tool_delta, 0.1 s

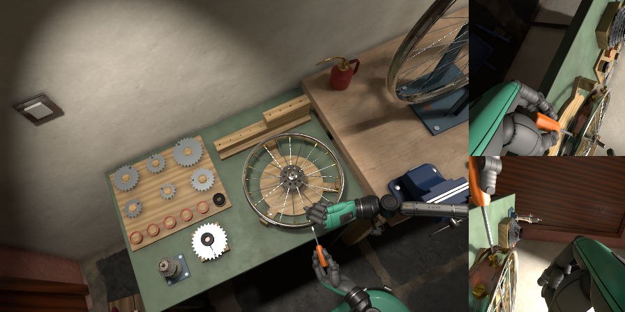R 102 1034 265, -76 42 50, -64 -31 -71, 0, tips 21 44 80, 18 46 124, 6 44 75, -10 40 66, -23 39 60. L 141 1127 146, -27 -21 94, 56 -83 -2, 11, tips 15 -33 124, 24 -58 125, 6 -58 125, -10 -43 56, -22 -41 51. Base. Camera 1181, -10 91 39, 99 11 0

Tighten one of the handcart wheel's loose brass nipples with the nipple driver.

R500500500t500500500i500501500m500500500r500500501l500500500 L499499499500501486489t502480493i497512495m500509496r500500500l500500500 B500500500
